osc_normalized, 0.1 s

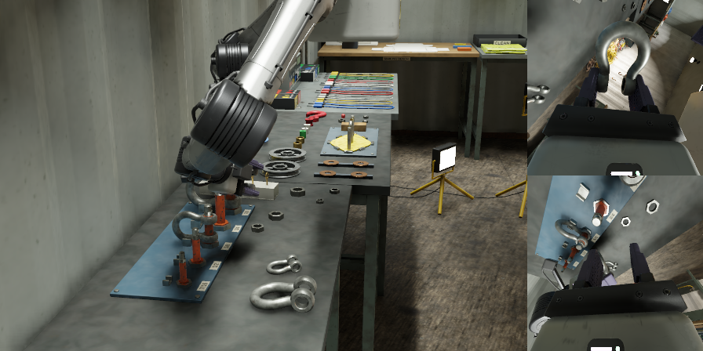R 256 -1 225, 0 0 -100, -67 -74 0, 44. L 205 106 161, -49 -73 -47, -12 -47 87, 47. Base. Camera -12 1426 597, 14 -94 -31, -99 -14 -2

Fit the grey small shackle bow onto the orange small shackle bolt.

[-0.014, 0.107, -0.003, 0.000, 0.000, 0.000, 0.07, -0.003, 0.003, 0.016, -0.195, 0.059, -0.020, 0.21, 0.000, 0.000, 0.000]
